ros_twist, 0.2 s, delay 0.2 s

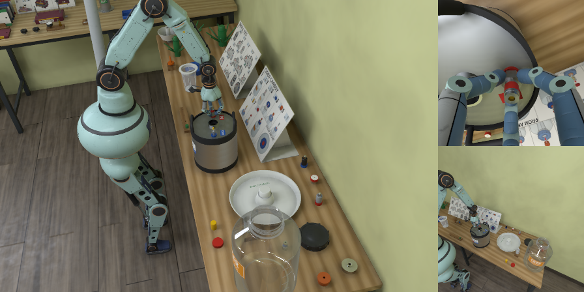R 398 -65 234, 1 0 -100, 84 53 1, 16, tips 0 -15 146, 15 8 146, -14 8 146. Base. Camera 166 -1625 1460, 12 73 -67, 98 -21 -6

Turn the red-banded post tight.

twist: {linear: {x: -0.002, y: 0.000, z: -0.001}, angular: {x: 0.03, y: -0.02, z: -2.20}}
gripper: {position: 0.002}
thumb: {thumb_x: 0.000, thumb_y: 0.000, thumb_z: 0.000}
index: {index_x: 0.000, index_y: 0.000, index_z: 0.000}
middle: {middle_x: 0.000, middle_y: 0.000, middle_z: 0.000}
cmd_vel: {linear: {x: 0.000, y: 0.000}, angular: {z: 0.00}}
